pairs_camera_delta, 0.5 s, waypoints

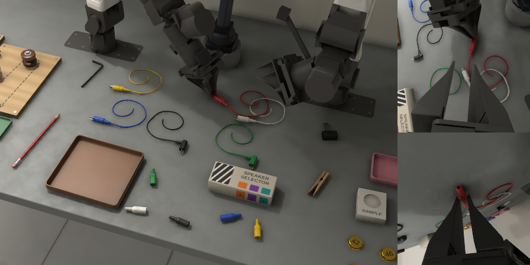R 28 -99 1361, 54 76 36, 73 -63 26, 11. L 129 -133 1231, -70 25 67, 63 -21 74, 26. Camera 938, 3 -69 -73

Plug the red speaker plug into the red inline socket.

R: position x=+3 y=+1 z=-1 rotation rx=-0.6 ry=+0.6 rz=-0.7 grip=-5 | L: position x=+0 y=+0 z=+0
